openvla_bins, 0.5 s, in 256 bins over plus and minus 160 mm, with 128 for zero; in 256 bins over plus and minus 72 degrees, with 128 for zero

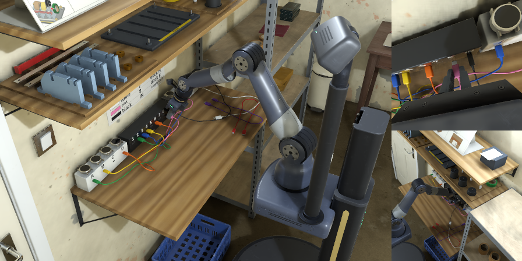R -114 -71 1942, -38 58 72, 50 -53 69, 16. Base. Camera 2085, -1 -80 -60

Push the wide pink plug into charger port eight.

121 128 130 128 128 129 0 128 128 128
